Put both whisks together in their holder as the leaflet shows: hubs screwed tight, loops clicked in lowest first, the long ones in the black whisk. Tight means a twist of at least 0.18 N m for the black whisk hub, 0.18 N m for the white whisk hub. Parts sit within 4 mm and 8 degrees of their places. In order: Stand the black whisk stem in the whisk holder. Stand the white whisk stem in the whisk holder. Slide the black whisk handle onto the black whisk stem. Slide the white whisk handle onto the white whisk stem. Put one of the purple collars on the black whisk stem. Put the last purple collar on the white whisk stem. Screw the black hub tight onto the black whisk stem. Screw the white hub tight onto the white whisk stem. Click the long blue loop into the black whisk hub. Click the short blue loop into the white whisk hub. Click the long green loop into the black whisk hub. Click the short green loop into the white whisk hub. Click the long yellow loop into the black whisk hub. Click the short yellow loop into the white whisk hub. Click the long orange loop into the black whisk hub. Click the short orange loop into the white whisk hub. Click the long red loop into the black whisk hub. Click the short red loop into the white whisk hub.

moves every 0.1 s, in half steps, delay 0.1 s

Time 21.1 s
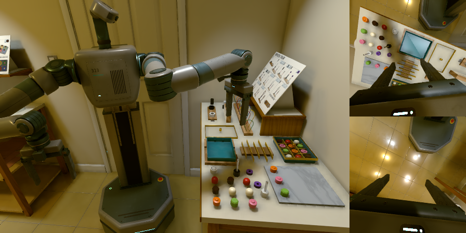C527 R372642401500600500598500519128e290586417 L564607446500600500460500592087e487550414

L498524466500458500460
L498526464500456500480
L496526464498454500500
L496526464498454500500
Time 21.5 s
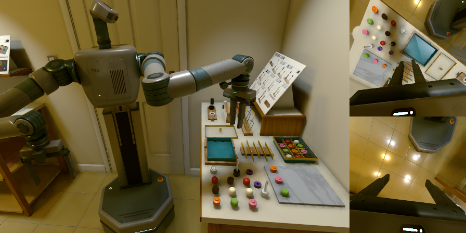C527 R372642401500600500598500519128e290586417 L563612440500600501439500579028e484554413

L496526464498454500500
L496526466500456500500
L498526464500456500500
L498526464498456500500
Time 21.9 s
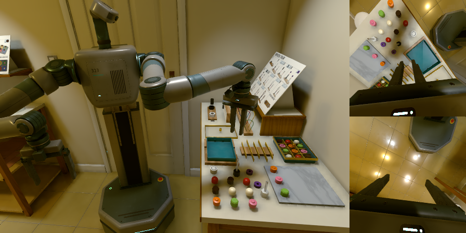C527 R372642401500600500598500519128e290586417 L563617434500600500420500559028e481557413

L498526464498456500500
L498526466498456500500
L498526464500456500500
L496526464500454500500
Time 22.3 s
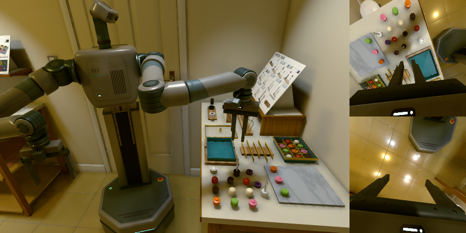C527 R372642401500600500598500519128e290586417 L562621427500600500407500536028e479560413

L496526464500454500500
L496526464498454500500
L498526464498456500500
L498526466498458498500
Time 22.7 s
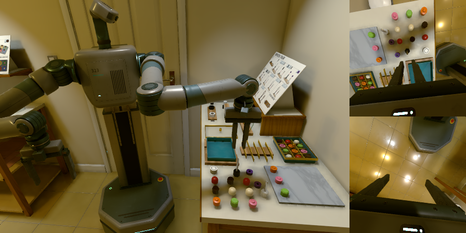C527 R372642401500600500598500519128e290586417 L562626420500600500400500509028e478562413

L500522472500464498500
L499516478500472500500
L499508488498482500500
L500502496498492500500
